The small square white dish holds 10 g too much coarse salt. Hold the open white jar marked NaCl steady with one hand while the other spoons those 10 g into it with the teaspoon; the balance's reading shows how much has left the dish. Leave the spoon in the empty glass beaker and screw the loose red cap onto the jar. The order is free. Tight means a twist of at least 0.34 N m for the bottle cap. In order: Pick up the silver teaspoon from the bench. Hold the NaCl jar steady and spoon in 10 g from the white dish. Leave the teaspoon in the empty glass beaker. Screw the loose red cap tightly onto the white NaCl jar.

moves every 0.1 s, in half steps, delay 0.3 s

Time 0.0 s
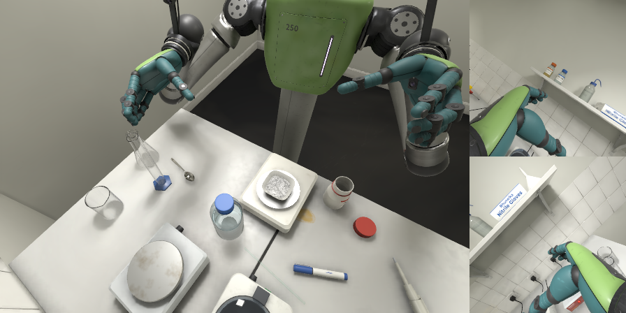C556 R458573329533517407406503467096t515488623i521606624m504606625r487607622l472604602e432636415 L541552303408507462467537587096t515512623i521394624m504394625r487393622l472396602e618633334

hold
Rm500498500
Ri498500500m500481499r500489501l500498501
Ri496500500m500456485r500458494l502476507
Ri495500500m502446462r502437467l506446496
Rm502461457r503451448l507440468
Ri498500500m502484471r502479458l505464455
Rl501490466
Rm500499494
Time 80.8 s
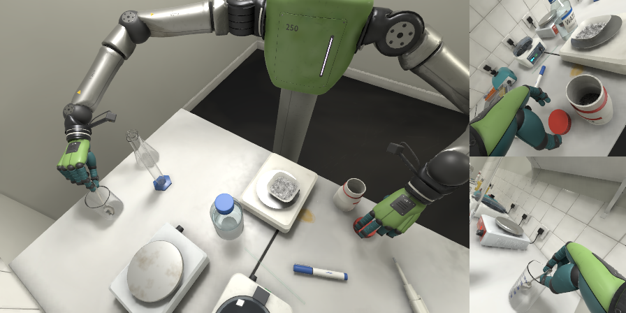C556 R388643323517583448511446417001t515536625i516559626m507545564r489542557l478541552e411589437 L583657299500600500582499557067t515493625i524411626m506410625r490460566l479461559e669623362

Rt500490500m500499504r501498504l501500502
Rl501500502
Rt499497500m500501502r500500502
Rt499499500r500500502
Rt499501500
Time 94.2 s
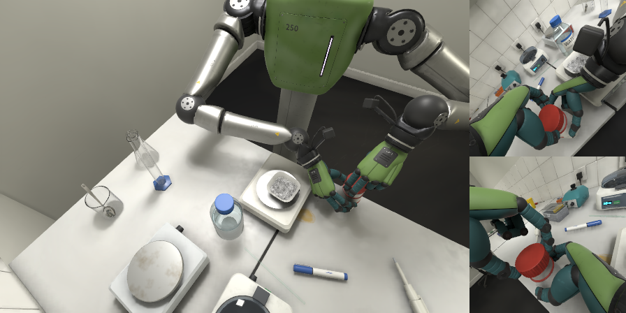C556 R573656321586549486479509403053t515514624i524580625m506584625r490542556l478542551e457623377 L573641320500600500572500569048t515486624i523423625m506423625r490457556l478459551e668620358

L500498500
hold
hold
hold
Lt500475496m501512497
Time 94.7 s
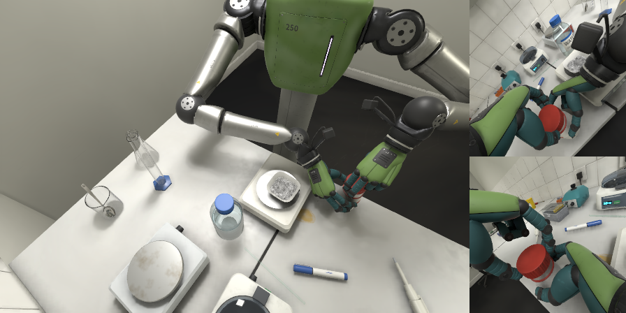C556 R573656321586549486479509403053t516514624i524580625m506584625r490542556l478542551e457623377 L573641320500600500572500569048t515487624i523423625m506423625r490457556l478459551e668620358

hold
L502502499
hold
L500504500
hold
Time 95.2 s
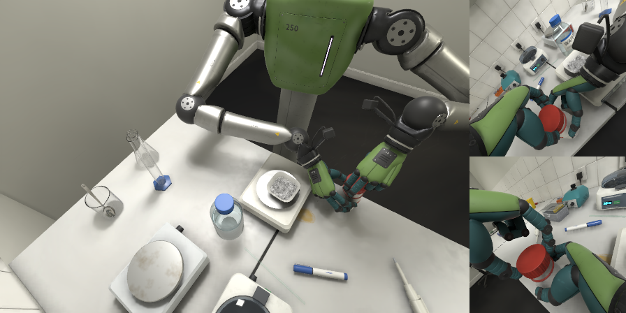C556 R573656321586549486479509403053t516514624i524580625m506584625r490542556l478542551e457623377 L573641320500600500572500569048t514487624i523423625m507423625r490457556l478459551e668621358

Lt503475495
hold
hold
L502500499
hold
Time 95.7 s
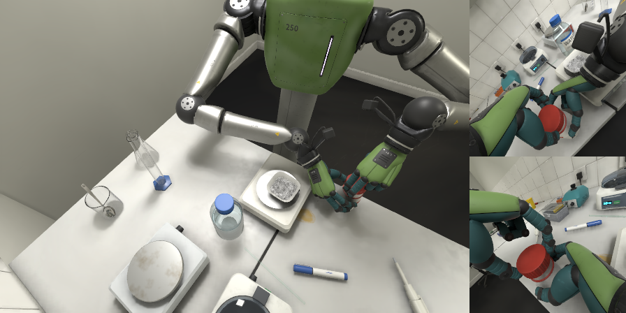C556 R573656321586549486479509403053t516514624i524580625m506584625r490542556l478542551e457623377 L573642320500600500572500569048t514487624i523424625m507423625r490457556l478459551e668620358

L497500499
L497498502
L498500501
L500502500
L500504500
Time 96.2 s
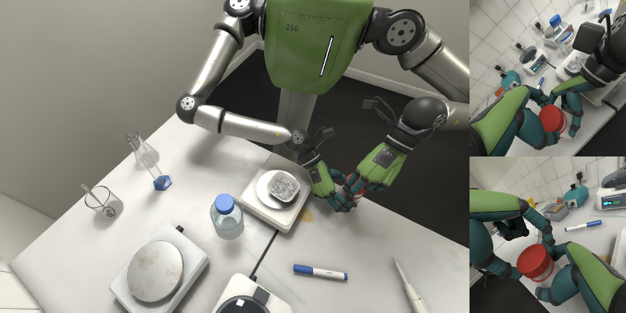C556 R573656321586549486479509403053t516514624i524580625m506584625r490542556l478542551e457623377 L572641320500600500572500569048t514487624i524423625m507423625r490457556l478459551e668621358

L500506500
hold
Lt503475496m499512497
L503500501
hold
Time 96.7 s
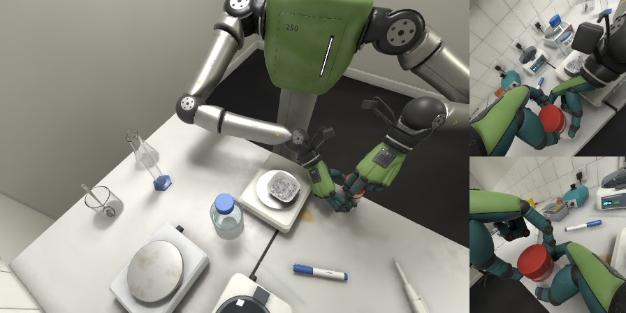C556 R573656321586549486479509403053t516514624i524580625m506584625r490542556l478542551e457623377 L572642320500600500572500569048t515487624i524423625m507424625r490457556l478459551e668621358

L501502502
hold
L500504500
L500506500
hold
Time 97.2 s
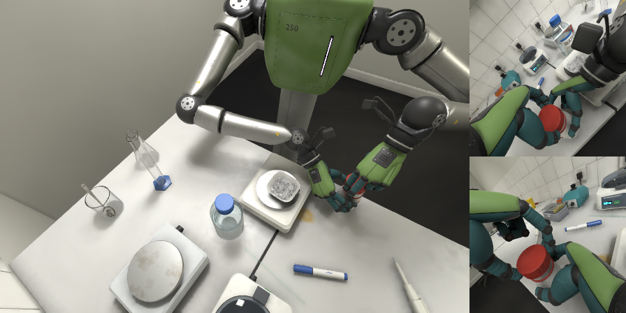C556 R573656321586549486479509403053t516514624i524580625m506584625r490542556l478542551e457623377 L573641320500600500572500570048t515487624i523423625m506424625r490457556l478459551e668620358

L503502501
L504500500
L502502499
L500504500
L500506500
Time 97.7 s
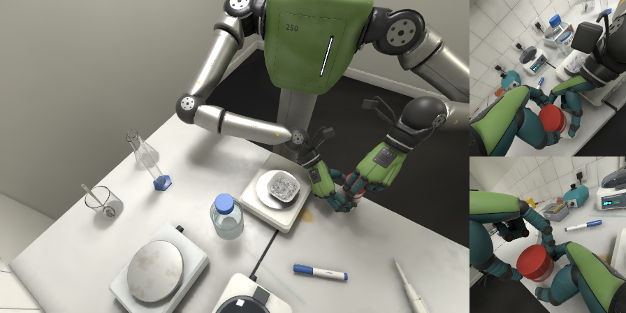C556 R573656321586549486479509403053t516514624i524580625m506584625r490542556l478542551e457623377 L573641320500600500572500569048t516487624i523423625m506424625r490457556l478459551e668620359

hold
hold
L503502496
L501502497
Lt500475495
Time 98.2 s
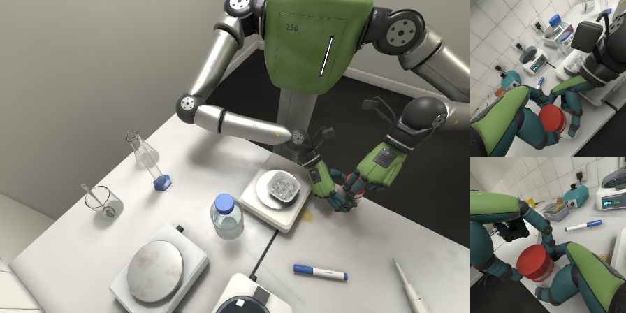C556 R573656321586549486479509403053t516514624i524580625m506584625r490542556l478542551e457623377 L573642320500600500572500569048t516487624i523423625m506424625r490457556l478459551e668620359

Rt501530493m500486498r499501500 L500504500
hold
L500506500
L500504500
L499502498
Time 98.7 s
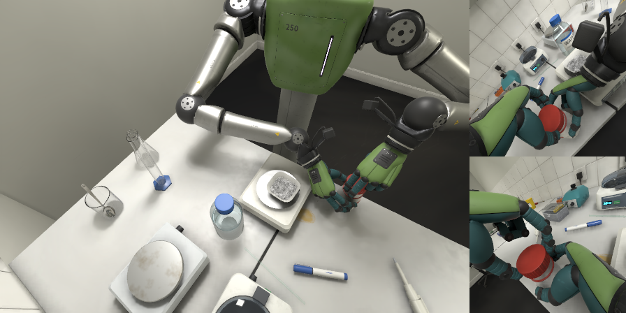C556 R573656321586549486479509403053t516514624i524580625m506584625r490543556l478542551e457623377 L573642320500600500572500569048t515487624i523423625m506424625r490457556l478459551e668620359

hold
hold
hold
L500504500
L500506500
L499504498
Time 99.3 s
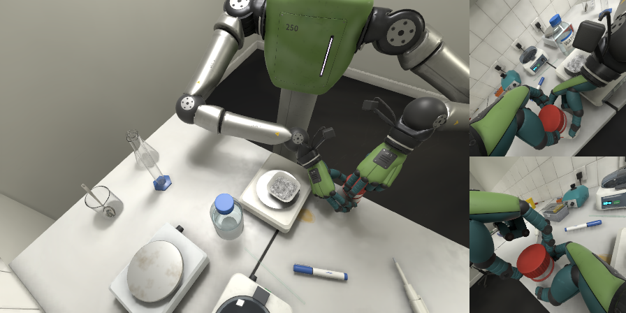C556 R573656321586549486479509403053t516514624i524580625m506585625r489543556l478542551e457623377 L573642320500600500572500569048t515487624i523424625m506424625r490457556l478459551e668620358

L497502499
L498502501
hold
L500504500
hold
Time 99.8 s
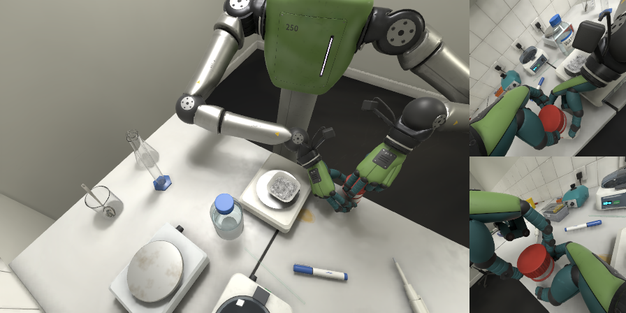C556 R573656321586549486479509403053t516514624i524580625m506585625r489543556l478542551e457622377 L572642320500600500572500569048t515487624i523424625m506424625r490457556l478459551e668621358

hold
L498502501
L497502502
hold
L499498503500500500500
Ri497484498 L500498504
